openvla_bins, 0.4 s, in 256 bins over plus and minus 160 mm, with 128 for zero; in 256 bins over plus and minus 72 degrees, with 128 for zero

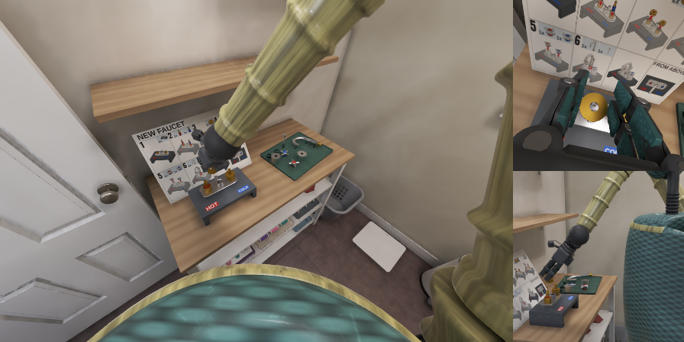R -166 -32 608, -38 15 91, 80 -43 41, 37. Base. Head 3 46. Camera 616, 0 -70 -72

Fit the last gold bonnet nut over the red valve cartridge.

110 149 126 129 125 125 58 128 128 128 128 128
